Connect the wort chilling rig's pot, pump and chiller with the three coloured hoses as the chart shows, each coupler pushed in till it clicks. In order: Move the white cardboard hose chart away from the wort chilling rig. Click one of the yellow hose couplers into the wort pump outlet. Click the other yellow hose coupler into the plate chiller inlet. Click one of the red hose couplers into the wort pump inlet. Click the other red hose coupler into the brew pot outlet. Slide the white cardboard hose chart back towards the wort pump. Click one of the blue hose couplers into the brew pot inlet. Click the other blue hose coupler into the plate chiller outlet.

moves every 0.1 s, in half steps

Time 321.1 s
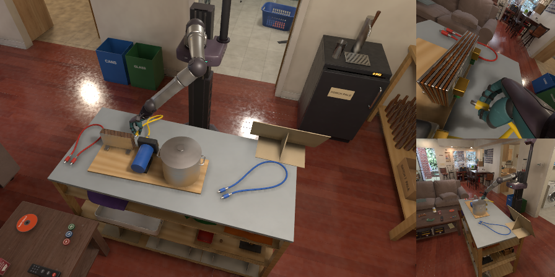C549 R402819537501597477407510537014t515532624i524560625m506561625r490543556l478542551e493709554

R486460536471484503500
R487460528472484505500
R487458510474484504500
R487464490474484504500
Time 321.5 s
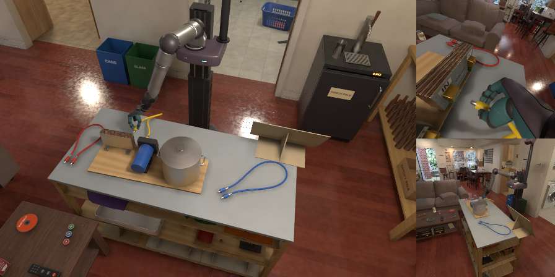C549 R399813541502593462404513527014t515532624i524560625m506561625r490543556l478542551e459682561

R489478478477486502500
R492492473
R495500476
hold
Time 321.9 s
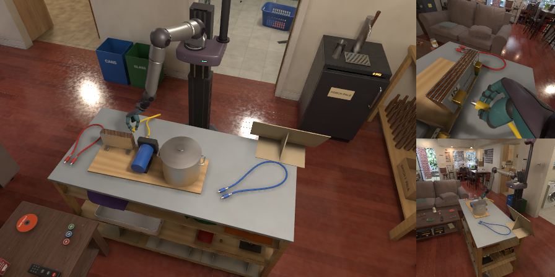C549 R398811536503589455403514521014t515532624i524560625m506561625r490543556l478542551e447678567

R500502494498500501500
hold
R501500502
hold
hold
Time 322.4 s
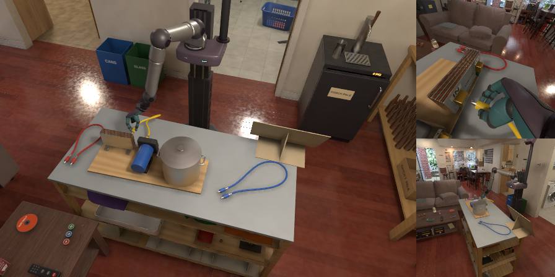C549 R398812536503589455403513521014t515532624i524560625m506561625r490543556l478542551e447679567

R499498498497496499500
R496498495497494499500
R495498491497494499500
R496498489
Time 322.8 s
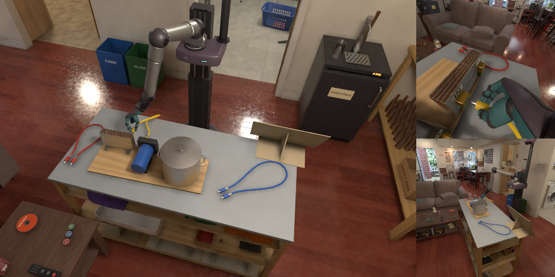C549 R397812535504589454403514518014t515532624i524560625m506561625r490543556l478542551e444679568

R498498488
R498498488
R499498487
R499498487
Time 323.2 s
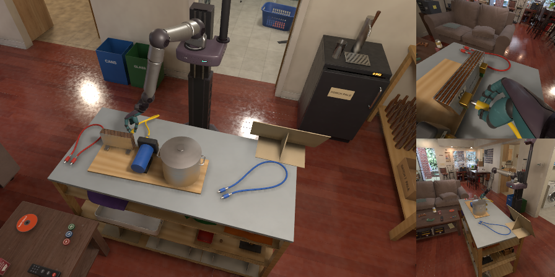C549 R397812532505588454403514518014t515532624i524560625m506561625r490543556l478542551e445680568

R498498490
hold
hold
hold
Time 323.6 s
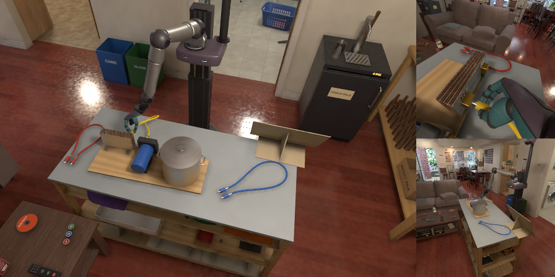C549 R396811531505588454403514518014t514532624i524560625m506561625r490543556l478542551e446680567

hold
R499500496
R498500490
R499498486
R498498484
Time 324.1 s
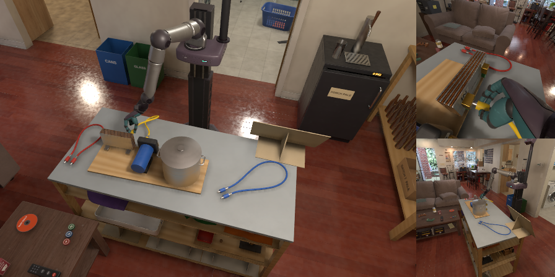C549 R396812531505589454403514518014t513532624i524559625m506561626r490543556l478542551e447680566

R499498481
R501500480499500503500
R502500484501500514500
R506500483504498526500m499484492e573530461
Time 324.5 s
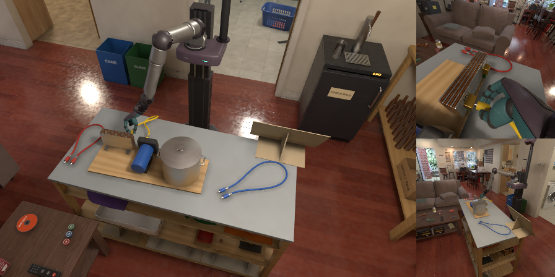C549 R396812530503589454403513518014t512532624i524559625m506561626r490543556l478542551e450682565

R508500482506498536500e593546453
R507498480507498540500e603550456
R507500480507498540500e607558460
R507500480507498540500e599564468
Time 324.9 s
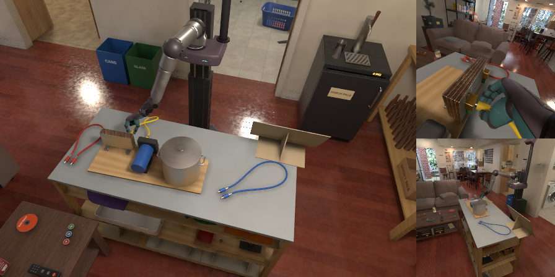C549 R396811529485590458402492518014t512532624i524559625m505561625r490543556l478542551e465688557

R507500480506498543500e587564477
R507502478506498543500e575566484
R505502479506498543500
R505502479505498541500
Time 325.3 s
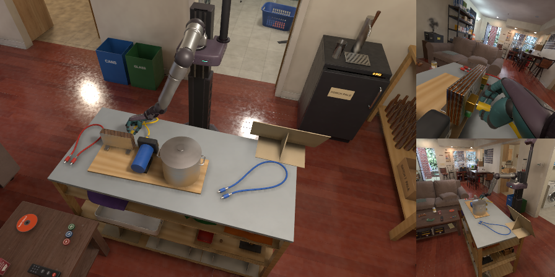C549 R397811528464585462407468517014t512532624i524559625m504561625r490543556l478542551e478698554

R504502481505500528500
R501502487
R500500494500498506500
R498500501
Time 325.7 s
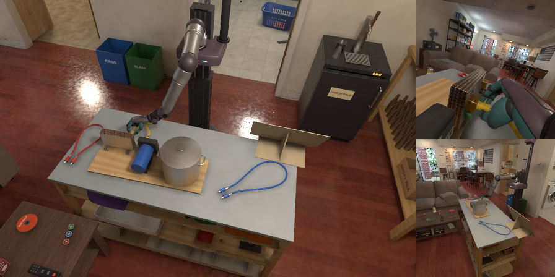C549 R397811528454581465411457517014t512531624i523559625m505561625r490543556l478542551e481704554

R498500507
R500500511
R500500511
Rt504530488m501485493
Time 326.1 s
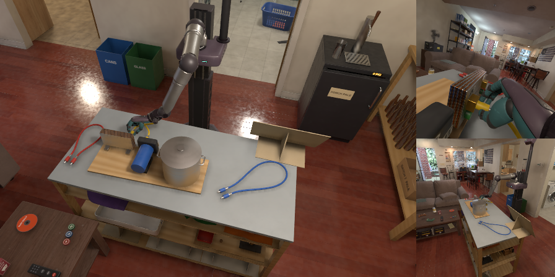C549 R397811528454581464411456515014t514531624i524560625m505561625r490543556l478542551e482704553

hold
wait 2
Rt501523492i497489496m498489495
R500500504t500508498i499496499m499496499
R499500503t500499500i500501500m500501500
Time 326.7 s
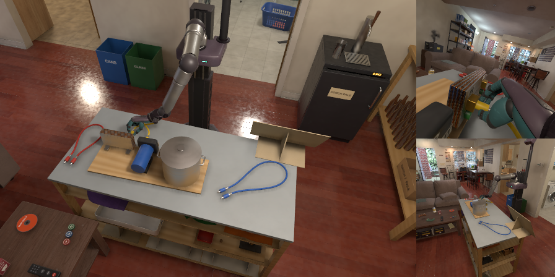C549 R397811528454581464411456515015t515530624i524560625m506561626r490543556l478542551e482704553

Rt500497500i501503500m501503500
Rt500495500i500505500m501505500
R500498506t500491500i500511500m500511499r500498503l500499504
R508486514m499508500r500499503l500499503
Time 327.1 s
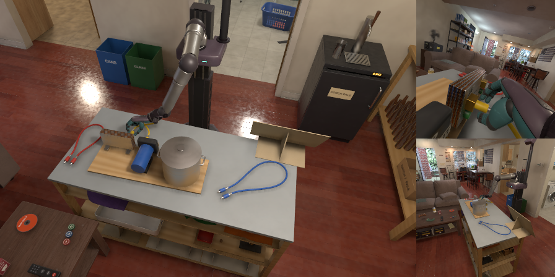C549 R397811529454581464411456515030t515524624i524568625m507569625r490542557l478541552e482704554

R516470524t500496500i499506500r500498506l501498506
R526450533r500499503l500499503
R530432538t500501500
R523408532r500500502l500500502
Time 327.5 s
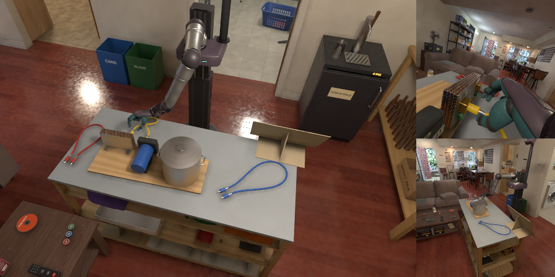C549 R401803534454581464411456515035t515521624i523572625m506572626r490541561l478540556e486697553

R515388522e533398513
R507374512r500500502
R502372506r500500502l501500502
R500384504r500500502
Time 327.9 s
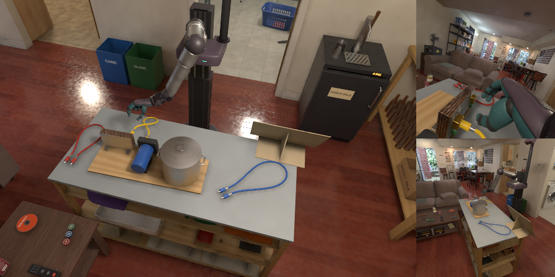C549 R403782535454581464411456515035t515522624i523572625m506572626r490541564l479539559e491679556

R499406503
R499440503r500499501
R499470503r500499501
hold
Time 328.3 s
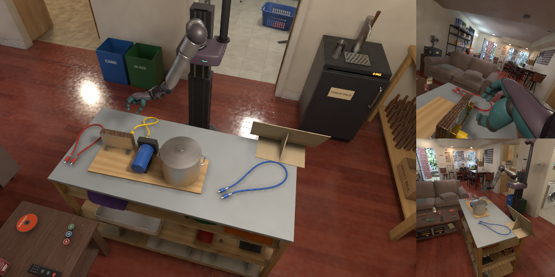C549 R403773536454581464411456515035t515522624i523572625m506572626r490540566l479539559e492667560

hold
hold
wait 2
B500498500
B501490500
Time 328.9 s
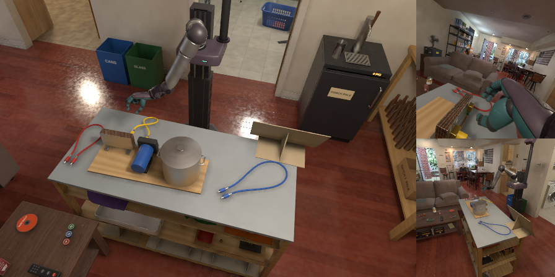C549 R403772536454581464411456515035t515522624i523572625m506572626r490540566l479539559e492667560

B502480500
B504469500
B505460500
B506451500
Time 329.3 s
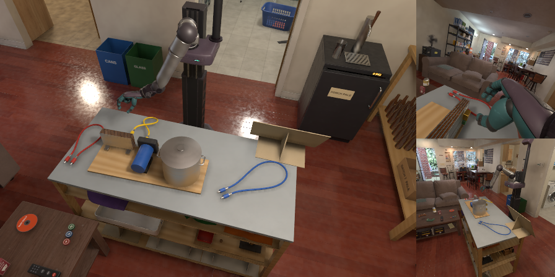C549 R388773537454581464411456515035t515522624i523572625m506572626r490540566l479539559e479667562

R499498503 B506444500
B507439500
B507436500
B507434500
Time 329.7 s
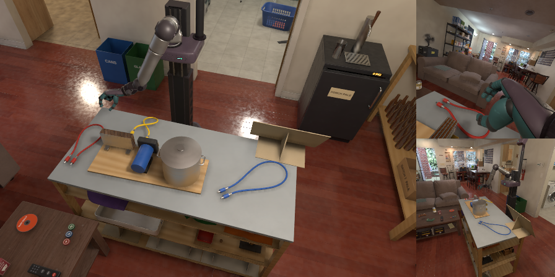C549 R361772541454581464411456515035t515522624i523572625m506572626r490540566l479539559e454667565

B507434500
B508435500
B507438500
B506443500
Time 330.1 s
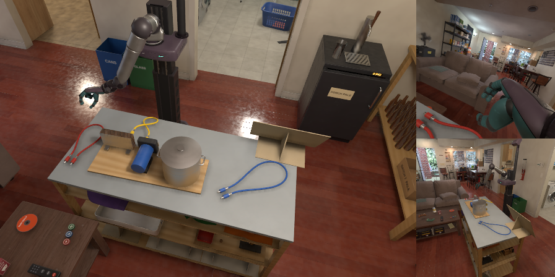C549 R333773545454581464411456515035t515522624i523572625m506572626r490540566l479539559e425667569

B506450500
B505458500
B504467500
B503477500
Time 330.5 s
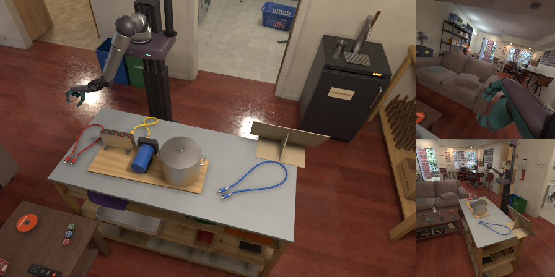C549 R315773547454581464411457515035t515522624i523572625m506572626r490540566l479539559e406667572

B502487500
hold
hold
hold
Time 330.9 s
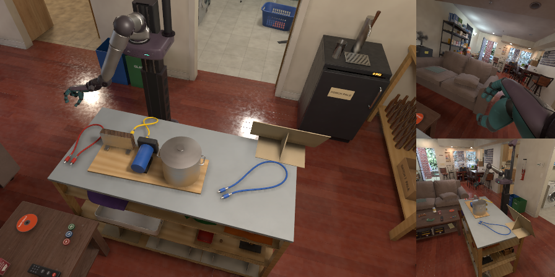C549 R314772547454581464411456515035t515522624i523572625m506572626r490540566l479539559e403667572

hold
hold
hold
R499504503
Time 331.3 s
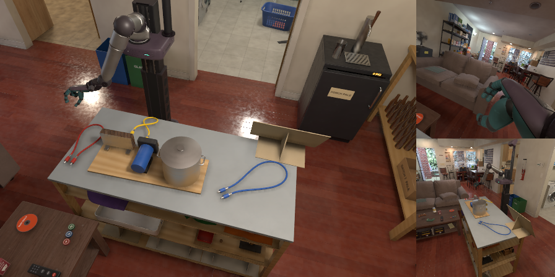C549 R314772547454581464411456515035t515522624i523572625m506572626r490540566l479539559e403667572

R501514502e500516500
R499530503e500532500
R499544503e500546500
R499556503e499558498
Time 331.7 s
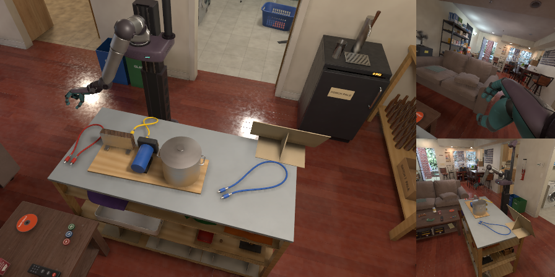C549 R314778547454581464411456515035t515522624i523572625m506572626r490540566l479539559e403671572

R499564503e499566496
R499566503e499566496
R499560503e499562498
R499556503e500558500
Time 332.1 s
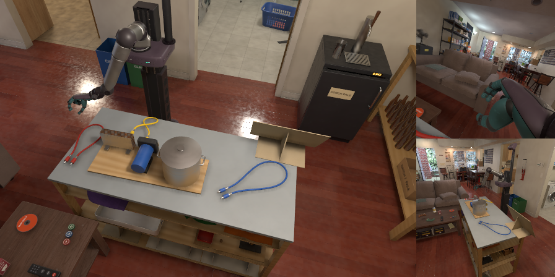C549 R314789547454581464411456515035t515522624i523572625m506572626r490540566l479539559e403682571

R499554503e500556500
R499554503e500554500
R499554503e500554500
R499556503e500556500
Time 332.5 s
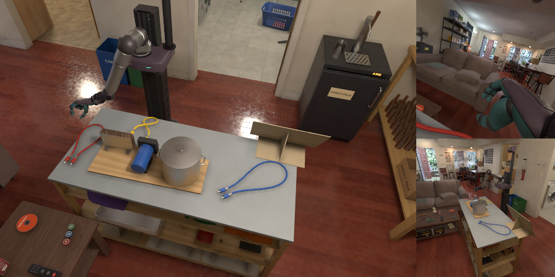C549 R314798547454581464411456515035t515522624i523572625m506572626r490540566l479539559e403692571

R501556502e500558500
R501556502e500556500
R501552502e500554500
R499550503e500552500
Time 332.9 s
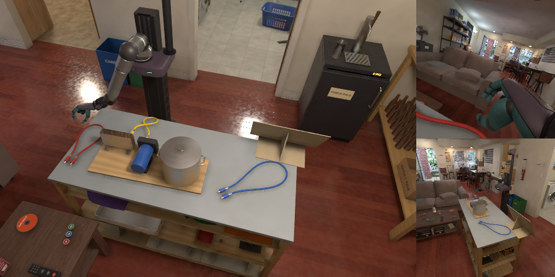C549 R314808547454581464411456515035t515522624i523572625m506572626r490540566l479539559e403701571

R499548503e500550500
R499544503e501546502
R499532503e501536504
R499518503e501522504
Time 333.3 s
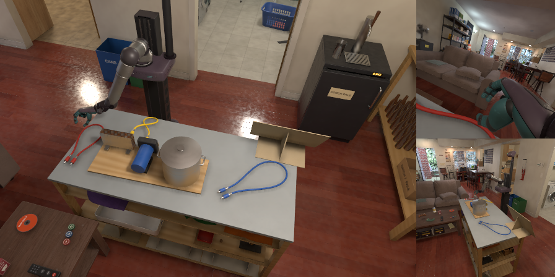C549 R314815547454581464411456515035t515522624i523572625m506572626r490540566l479539559e403709572

hold
hold
hold
R496502474500502494500t500503500i500497500m500497500
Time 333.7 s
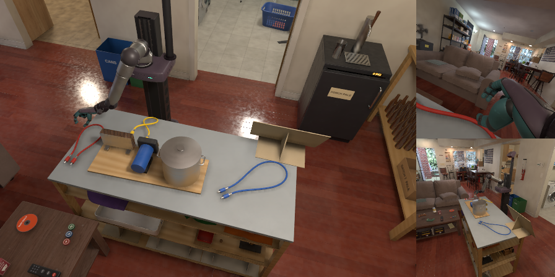C549 R314815547454581464411456515035t515522624i523572625m506572626r490540566l479539559e403710572

R495504444499504487500t501508499i500496500m500495499r500500499
R491504411499506481500t500502500i500497500m500498500r500500501
R491506394498508477500t501510498i500495499m500494498r500500499l500500499
R490506381499508475500t499498500i500501500m500501500r500500501l500499500
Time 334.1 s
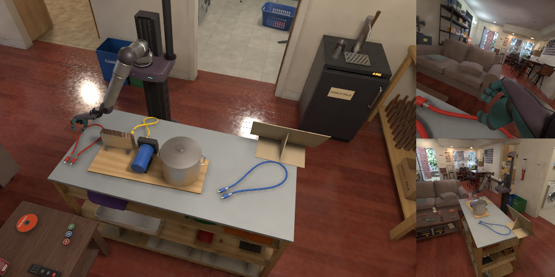C549 R313816532461585465408466519022t516529623i523567625m506566625r490540566l479539559e399709572

R491506377498508473500i500501500
R490506375497508471500t499495501l500500501
R489506378498508473500
R488506382499508475500
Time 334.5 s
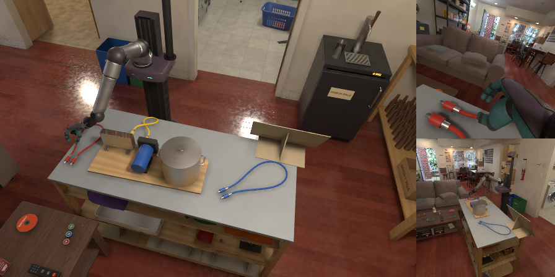C549 R311818511473590466405481525029t515525624i523569625m506569625r490540566l478539560e385710573

R490504392499506475500
R492504413498506479500
R494502434498504484500
R496500461
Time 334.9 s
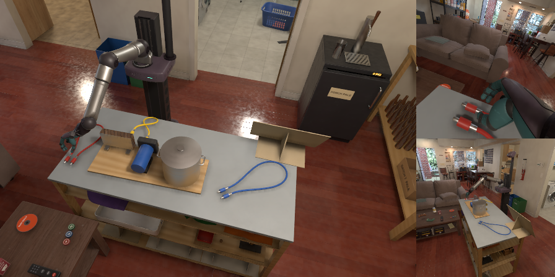C549 R310819496482592466404492528029t515525624i523569625m506569625r490540566l478539560e373718573

hold
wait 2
R501500502
hold
hold
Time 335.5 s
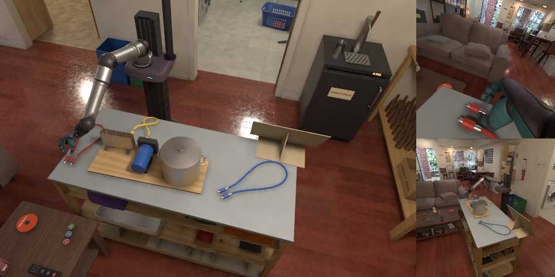C549 R310819495483592466404493528029t515525624i523569625m506569625r490540566l478539560e371720573

R493516494t500501500
R486532486502498499500t501507498i500497499m500497499r500500499l500500499
R485544482t500501500i501500500m500499500
R485544484t501509498i500496499m500496499r500500498
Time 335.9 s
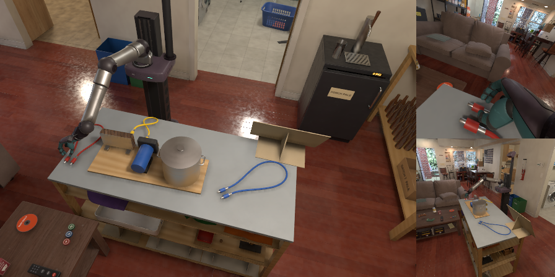C549 R308824492484593466404493527024t515528624i524567625m506567625r490540566l478539559e369725572

R492538490500498500500t501515496i499493499m500493498r500500497l501500497
R495534498t502522493i498489497m499490496r500500497
R498528501t499493502i500502501m500502501r500500502l500500501
R499522503t499485504r500500502l500500502
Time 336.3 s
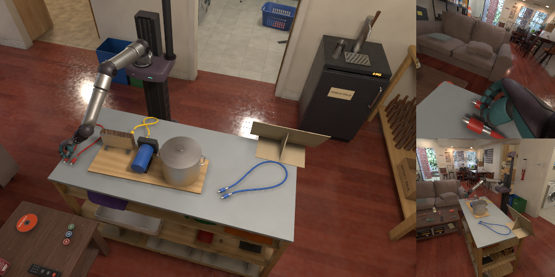C549 R307829492484593466404493527010t516538622i523562624m506564624r490540564l479539558e368732571

R499522503t498481505m501505503
Rt499489502i501503501m500503502r500500501l500500501e506512498
Rt499497500m500501500
Rm500501500
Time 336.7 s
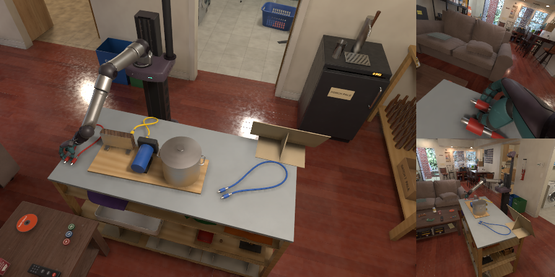C549 R307831491484593466404493526027t515525625i524567626m506567625r490540566l478539559e369734571

hold
Rt499501500
R501500504t500505500i500494500m500495500
hold
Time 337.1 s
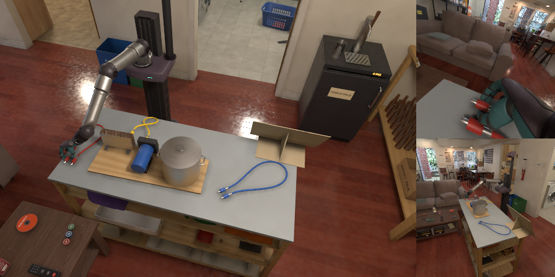C549 R307831491484593466404493527023t515527624i524565626m507566625r490540566l478539560e369734571

Rt500505500i500493500
Rt500504500i499493499m500495500
Rt500499500i499498499m500495500
R503500501m500495500
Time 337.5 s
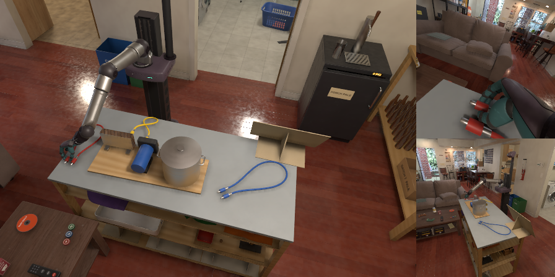C549 R307831492484593466404493527019t515527625i524560626m507561626r490540566l478539560e369734571

Rt500508498i499496499m499498499
R503500501t502521494i499490497m499494497r500501498l501500498
Rt503531489i498485495m499489494r500500497
Rt504532487i497483493m499486493l501501497
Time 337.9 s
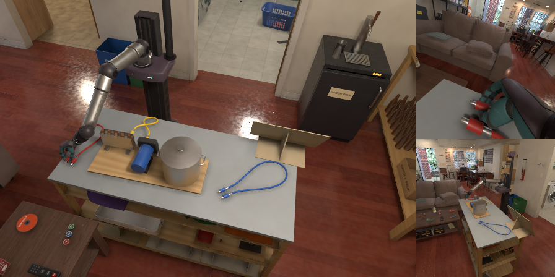C549 R307831491484593466404493527015t515530624i524559625m506561625r490540564l479539558e369734571

R501496502r500500497
R501480504i497483493r500500497l501500498
R505464507t503523492i498486495m500489495r500500497l500500498
R524450523497500499500t503521493m500490496r500500497l500500498
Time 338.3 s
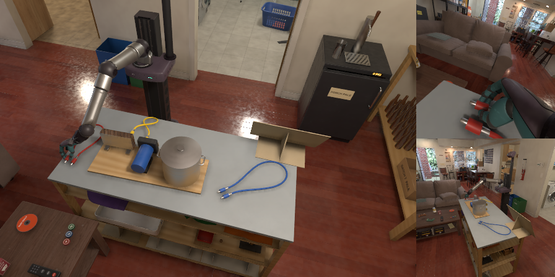C549 R308828492484593466404493527015t515530624i525559625m507561625r490540561l479540555e369731571

R546448546497498497500l500500498
R563458579497498493500i497487495r500501497l500501498
R568470602496496491500t503524491m499489495l500501498e553386525
R567480618496496491500t504527489i497485494m499488494l500501498
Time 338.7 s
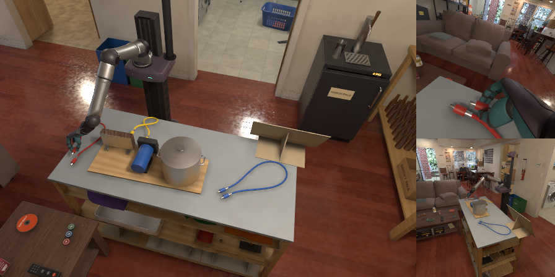C549 R318821504488592464403497525015t514530624i524559625m507561625r490541558l479541553e375714574

R568484624496496489500t504530488i497484493m499487493r499501498
R566486627496496489500t505531487i496483493m499486493l500501499
R568488626496496489500l500501499
R575490621496496491500r500502499
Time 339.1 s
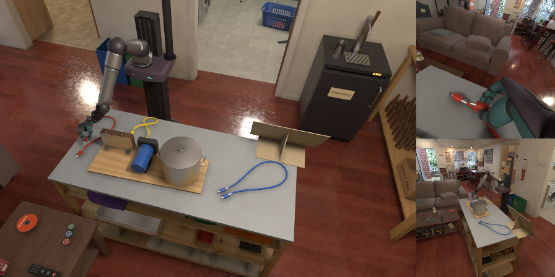C549 R330819524494592460403503522014t514530624i523559625m507561625r490542556l478542551e387699578

R583490614497498493500e599456524
R596490602e602462525
R606490590500500496500
R614490578
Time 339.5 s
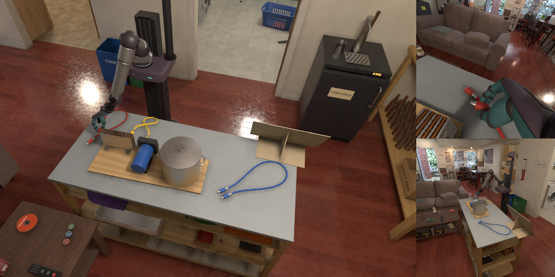C549 R347817540497591459402506521014t514531624i523559625m507561625r490543556l478542551e403691583

R619490569
R623490562501500497500
R627488556
R626484554
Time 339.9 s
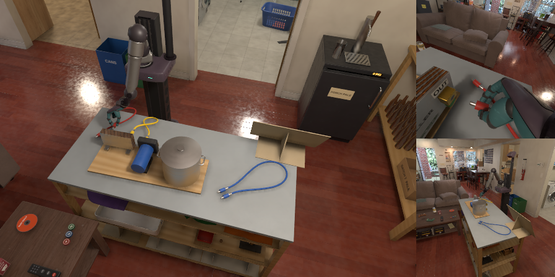C549 R368816550498591459403507521014t514531624i523559625m507561625r490543556l478542551e414685589

R625478552499500498500e548464552
R623466551e540458559
R620454550499500498500
R614440546499500496500
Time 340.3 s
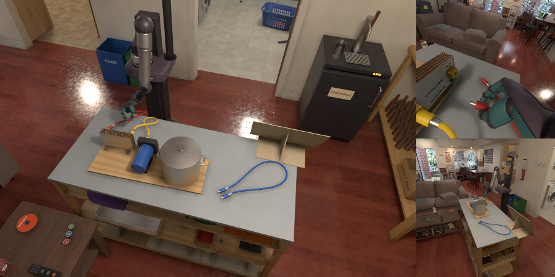C549 R389810558499591459403508521014t514531624i523559625m507561625r490543556l478542551e421679599

R609428543
R601416540497500497500
R597408535
R597406529497500499500
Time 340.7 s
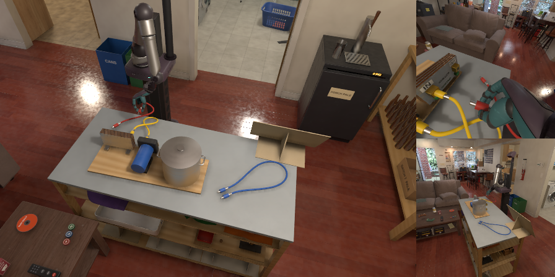C549 R406796564500590457403510521014t514531624i523559625m507561625r490543556l478542551e420669613

R599414517497500497500t506530487m498486493
R601452491
R598494460500498496500
R583540433502498495500e554546436
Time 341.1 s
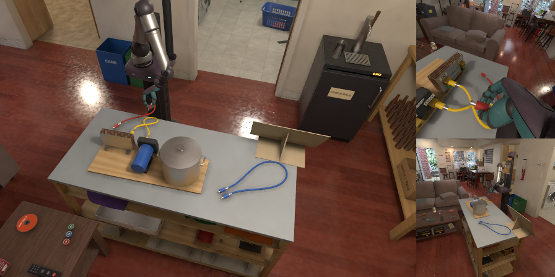C549 R423789562501590456403511521014t515531624i523559625m506560625r490543556l478542551e420666619

R564570417t505523492i499486495m500490496
R549586412503500497500t505522493m500491496
R542592411505500496500t505525491i498485494m499489495
R539594412505500496500t505528489i497484493m499487494
